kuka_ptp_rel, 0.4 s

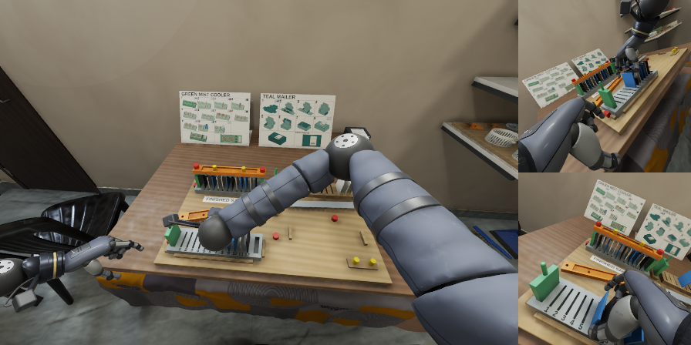R joints 90 7 -115 108 40 -76 137, 478 79 901, 8 29 -96, 97 -25 1, 46, tips 16 5 124, 15 89 125, 6 43 72, -10 40 64, -21 39 57. L joints 4 78 -29 101 138 -38 -66, 436 315 882, 2 -43 -90, -69 65 -32, 47, tips 15 -4 124, 15 -88 126, 6 -43 74, -10 -40 66, -22 -39 59. Torso joints 716. Base. Head -10 41. Camera 133 -15 1435, 74 -13 -66, -18 -98 0

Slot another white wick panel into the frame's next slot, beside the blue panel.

R: PTP_REL {A1 4.50, A2 4.86, A3 2.21, A4 4.56, A5 3.65, A6 -0.08, A7 -2.66}
R: GRIP(46.5)
R: SET_ring({ring_x 0.1, ring_y 0.1, ring_z 1.4})
R: SET_little({little_x -0.3, little_y -0.2, little_z 1.2})
L: PTP_REL {A1 0.37, A2 -0.22, A3 -0.56, A4 -0.13, A5 -0.15, A6 0.15, A7 -0.11}
L: GRIP(46.7)
SET_torso({t1 2.4})
